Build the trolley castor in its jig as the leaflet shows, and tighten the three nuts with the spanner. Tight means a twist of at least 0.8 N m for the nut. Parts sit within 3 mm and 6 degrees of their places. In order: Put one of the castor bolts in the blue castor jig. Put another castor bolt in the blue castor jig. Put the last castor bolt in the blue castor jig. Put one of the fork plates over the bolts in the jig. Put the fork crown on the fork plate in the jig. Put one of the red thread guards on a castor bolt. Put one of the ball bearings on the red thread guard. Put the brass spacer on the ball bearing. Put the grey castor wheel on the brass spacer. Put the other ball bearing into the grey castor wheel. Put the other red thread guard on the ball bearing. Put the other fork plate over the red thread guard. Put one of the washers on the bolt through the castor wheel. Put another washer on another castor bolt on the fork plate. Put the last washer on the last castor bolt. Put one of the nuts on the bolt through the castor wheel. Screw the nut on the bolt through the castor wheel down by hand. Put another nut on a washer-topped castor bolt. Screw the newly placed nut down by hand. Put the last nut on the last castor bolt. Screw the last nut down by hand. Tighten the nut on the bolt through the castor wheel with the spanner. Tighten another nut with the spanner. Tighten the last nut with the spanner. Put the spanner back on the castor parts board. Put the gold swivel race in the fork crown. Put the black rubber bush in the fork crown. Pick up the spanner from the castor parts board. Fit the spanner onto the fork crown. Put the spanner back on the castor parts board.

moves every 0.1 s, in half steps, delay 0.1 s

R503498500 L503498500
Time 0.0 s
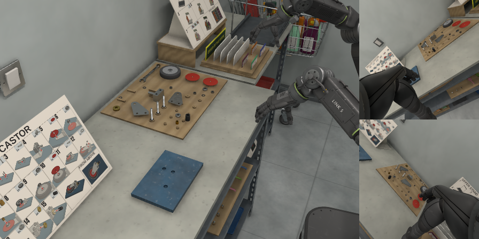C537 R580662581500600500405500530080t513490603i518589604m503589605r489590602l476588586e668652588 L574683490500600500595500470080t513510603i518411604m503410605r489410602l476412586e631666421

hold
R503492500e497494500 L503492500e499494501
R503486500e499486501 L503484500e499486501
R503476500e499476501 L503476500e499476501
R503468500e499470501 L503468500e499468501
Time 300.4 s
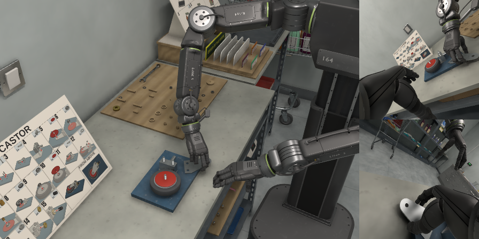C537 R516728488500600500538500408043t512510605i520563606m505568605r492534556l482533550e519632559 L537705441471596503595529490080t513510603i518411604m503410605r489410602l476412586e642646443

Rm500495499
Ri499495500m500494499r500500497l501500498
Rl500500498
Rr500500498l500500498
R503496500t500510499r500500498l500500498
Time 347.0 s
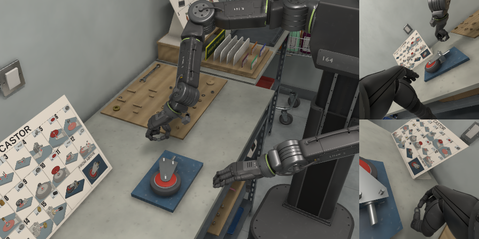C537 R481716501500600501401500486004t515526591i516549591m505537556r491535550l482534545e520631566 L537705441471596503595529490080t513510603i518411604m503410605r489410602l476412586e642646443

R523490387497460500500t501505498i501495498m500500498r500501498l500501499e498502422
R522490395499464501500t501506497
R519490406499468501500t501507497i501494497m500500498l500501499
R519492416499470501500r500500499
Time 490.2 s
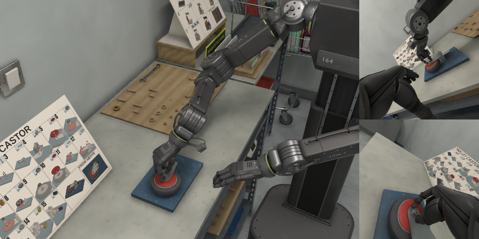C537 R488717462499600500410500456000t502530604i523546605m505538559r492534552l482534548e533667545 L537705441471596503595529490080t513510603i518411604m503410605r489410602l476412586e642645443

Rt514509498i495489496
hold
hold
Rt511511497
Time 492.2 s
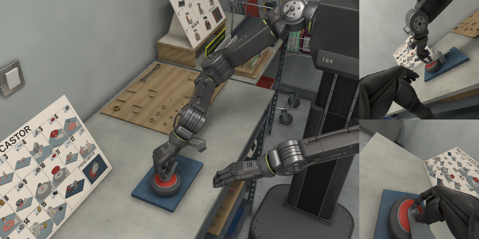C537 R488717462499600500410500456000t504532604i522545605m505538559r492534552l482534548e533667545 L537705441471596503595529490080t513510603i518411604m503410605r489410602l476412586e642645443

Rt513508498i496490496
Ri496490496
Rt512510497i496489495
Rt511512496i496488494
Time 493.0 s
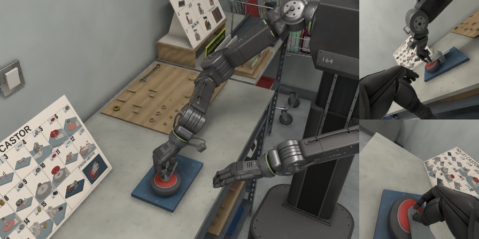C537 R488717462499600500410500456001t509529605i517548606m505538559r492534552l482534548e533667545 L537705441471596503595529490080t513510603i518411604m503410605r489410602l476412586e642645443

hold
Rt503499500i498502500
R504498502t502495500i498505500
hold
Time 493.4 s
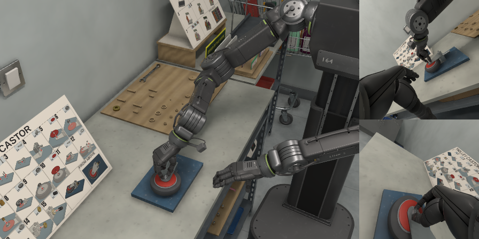C537 R488717462499600500410500456004t512528604i514550606m505538559r492534552l482534548e533667545 L537705441471596503595529490080t513510603i518411604m503410605r489410602l476412586e642645443

Rt497497500i502502500
Rt492501500i507499500
Rt489504500i509496500
Rt491505500i508495500
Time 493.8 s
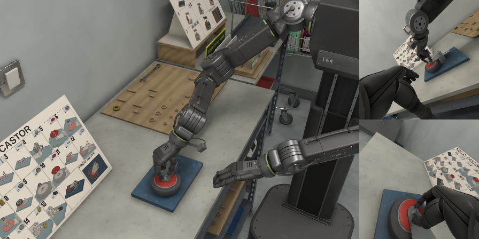C537 R488717462499600500410500456007t507525605i519552606m505538559r492534552l482534548e533667545 L537705441471596503595529490080t513510603i518411604m503410605r489410602l476412586e642645443

Rt499508500i502493499
Rt507511499i496489497
Rt512514497i493485494
Rt513508498i495489496
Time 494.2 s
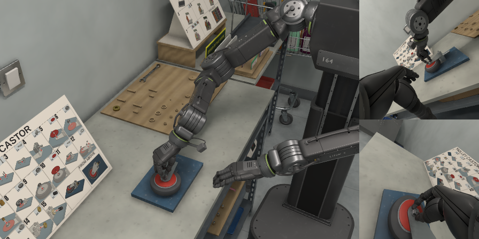C537 R488717462499600500410500456000t504533605i522545605m505538559r492534552l482534548e533667545 L537705441471596503595529490080t513510603i518411604m503410605r489410602l476412586e642645443

Rt513508498i496490496
hold
Rt510512496i497488494
Rt509514495
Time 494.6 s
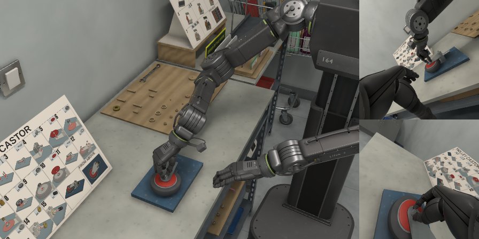C537 R488717462499600500410500456001t509529605i518547606m505538559r492534552l482534548e533667545 L537705441471596503595529490080t513510603i518411604m503410605r489410602l476412586e642645443

Rt508515494i498486494
Rt508516494i499485494
Rt507517493
hold
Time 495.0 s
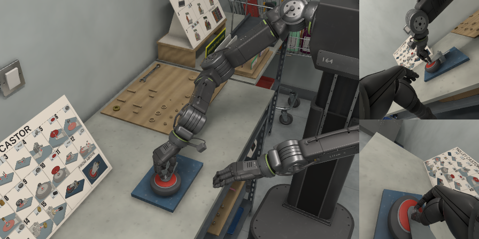C537 R488717462499600500410500456002t513529605i515549606m505538559r492534552l482534548e533667545 L537705441471596503595529490080t513510603i518411604m503410605r489410602l476412586e642645443

Rt500499499i498500499
Rt499496499i497503499
Rt499495500i497504499
Rt498497500i501503500
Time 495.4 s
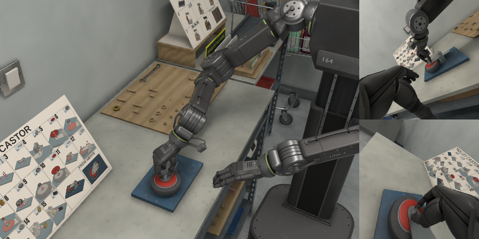C537 R488717462499600500410500456005t513527604i514552605m505538559r492534552l482534548e533667545 L537705441471596503595529490080t513510603i518411604m503410605r489410602l476412586e642645443

Rt494499500i505500500
Rt490503500i509497500
Rt490505500i509495500
Rt495507500i504494500
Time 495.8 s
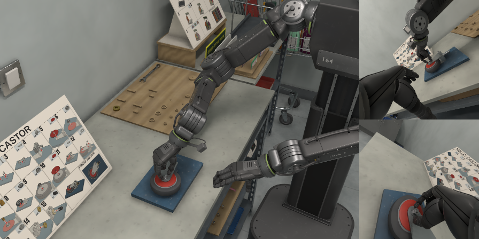C537 R488717462499600500410500456006t505526604i521551605m505538559r492534552l482534548e533667545 L537705441471596503595529490080t513510603i518411604m503410605r489410602l476412586e642645443

Rt504510499i498491498
Rt511513498i494486495
Rt512513497i494486494
Rt513508498i496490496
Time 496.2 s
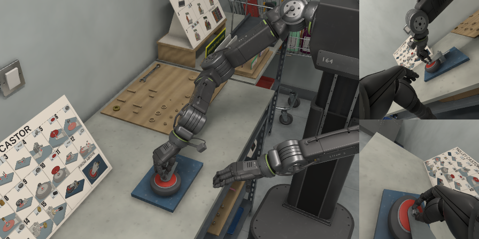C537 R488717462499600500410500456000t504533604i521545605m505538559r492534552l482534548e533667545 L537705441471596503595529490080t513510603i518411604m503410605r489410602l476412586e642645443

Ri497490496
Rt512511497
Rt510513495i497487494
hold
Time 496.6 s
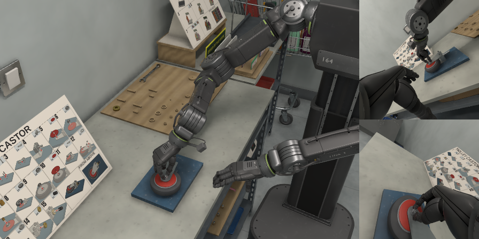C537 R488717462499600500410500456000t509530605i519548606m505538559r492534552l482534548e533667545 L537705441471596503595529490080t513510603i518411604m503410605r489410602l476412586e642645443

Rt509515494i498485493
Rt508516494
hold
Rt507517493i499484493
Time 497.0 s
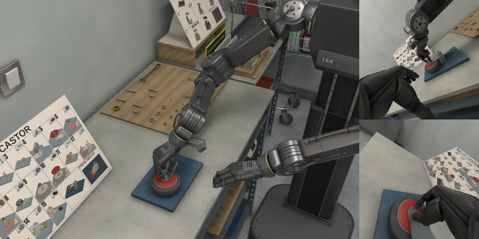C537 R488717462499600500410500456001t511529605i517548606m505538559r492534552l482534548e533667545 L537705441471596503595529490080t513510603i518411604m503410605r489410602l476412586e642645443

Rt502498500i496502500
Rt502495500i496505500
Rt500495500i499504500
Rt496497499i504502499
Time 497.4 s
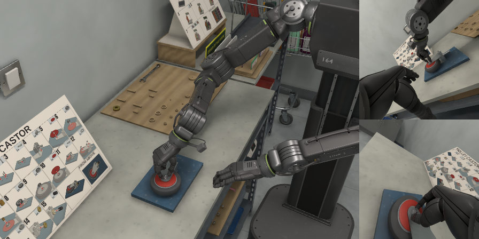C537 R488717462499600500410500456006t513526605i513552606m505538559r492534552l482534548e533667545 L537705441471596503595529490080t513510603i518411604m503410605r489410602l476412586e642645443

Rt491501500i508499500
Rt489505500i509496500
Rt493506500i506494500
Rt501509499i501492498
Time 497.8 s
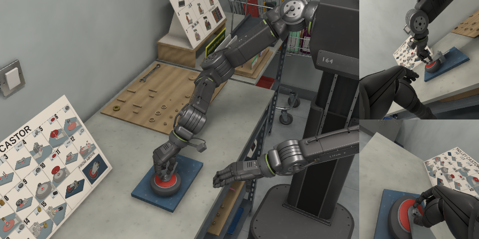C537 R488717462499600500410500456004t503527605i522550606m505538559r492534552l482534548e533667545 L537705441471596503595529490080t513510603i518411604m503410605r489410602l476412586e642645443

Rt508512498i495488496
Rt512514497i494486495
Rt513508499i495490497
Rt513508498i496490496
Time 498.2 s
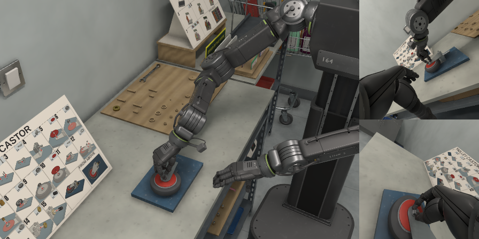C537 R488717462499600500410500456000t505533604i521545605m505538559r492534552l482534548e533667545 L537705441471596503595529490080t513510603i518411604m503410605r489410602l476412586e642645443

Rt512509497i496489495
Rt510512496i497488494
Rt509514495i497487494
Rt508515494
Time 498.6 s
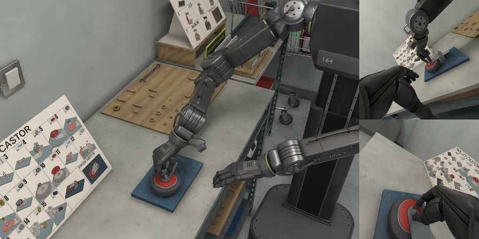C537 R488717462499600500410500456001t510529605i517548606m505538559r492534552l482534548e533667545 L537705441471596503595529490080t513510603i518411604m503410605r489410602l476412586e642645443

Rt507516494
Rt506517493i502485494
Rt504517493
Rt498499499i499500499
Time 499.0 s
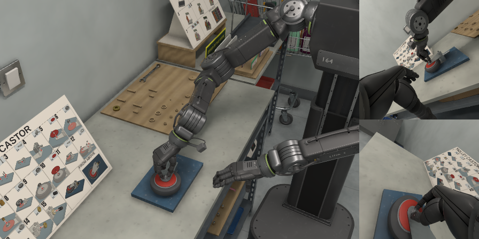C537 R488717462499600500410500456002t515529605i514549606m505538559r492534552l482534548e533667545 L537705441471596503595529490080t513510603i518411604m503410605r489410602l476412586e642645443

R503498500t498496499i498503499
Rt498495500i498504500
Rt497497500i502503500
Rt492500500i506500500
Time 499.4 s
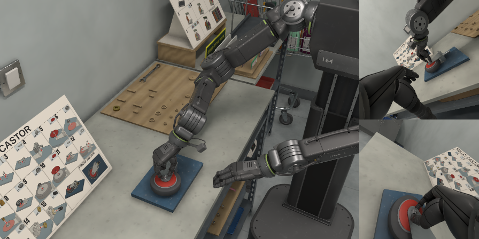C537 R488717462499600500410500456008t513525604i513553605m505538559r492534552l482534548e533667545 L537705441471596503595529490080t513510603i518411604m503410605r489410602l476412586e642645443

Rt489504500i509497500
Rt490506500i508495500
Rt497507500i503493499
Rt506510499i497490497
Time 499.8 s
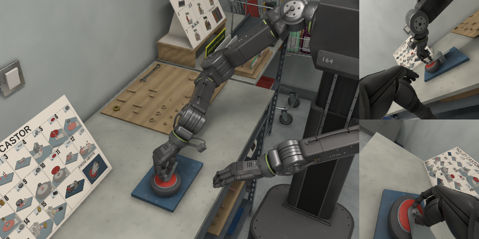C537 R488717462499600500410500456002t501528605i523549605m505538559r492534552l482534548e533667545 L537705441471596503595529490080t513510603i518411604m503410605r489410602l476412586e642645443

Rt512513497i494486495
Rt514509498i495489496
hold
hold
